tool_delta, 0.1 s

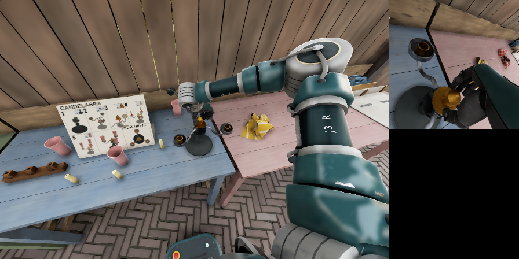R 24 447 478, -1 100 -1, 58 1 82, 39, tips 15 20 124, 21 74 126, 4 74 125, -13 75 122, -28 77 110. Base. Camera 660, 0 74 68, 100 0 0

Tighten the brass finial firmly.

R499500500500500440499t500500500i500500500r500499500l500501500 B500500500
